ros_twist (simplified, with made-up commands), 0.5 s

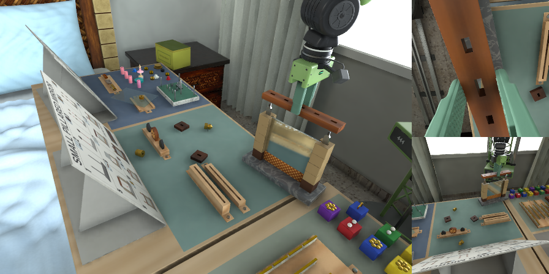R 669 91 237, 0 0 -100, 77 63 0, 35. Base. Camera 957 686 585, -6 -80 -59, -100 4 4

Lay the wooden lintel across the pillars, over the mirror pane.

twist: {linear: {x: 0.001, y: -0.002, z: -0.015}, angular: {x: 0.00, y: 0.00, z: 0.00}}
gripper: {position: 0.000}
cmd_vel: {linear: {x: 0.000, y: 0.000}, angular: {z: 0.000}}
